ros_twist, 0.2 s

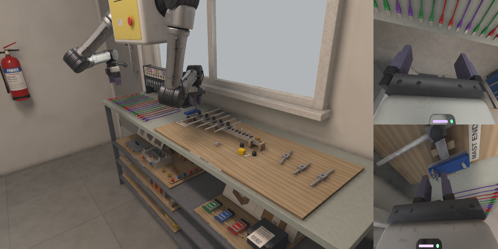R 271 7 909, 0 1 -100, -97 25 0, 24. L 39 570 991, 0 0 -100, 0 -100 0, 94. Base. Camera -567 -1048 1337, 54 75 -38, 79 -61 -6

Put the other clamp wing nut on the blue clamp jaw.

right_twist: {linear: {x: -0.040, y: -0.113, z: 0.098}, angular: {x: 0.25, y: -0.01, z: 0.08}}
right_gripper: {position: 0.046}
left_twist: {linear: {x: 0.000, y: 0.000, z: 0.000}, angular: {x: 0.00, y: 0.00, z: 0.00}}
left_gripper: {position: 0.094}
cmd_vel: {linear: {x: 0.000, y: 0.000}, angular: {z: 0.00}}
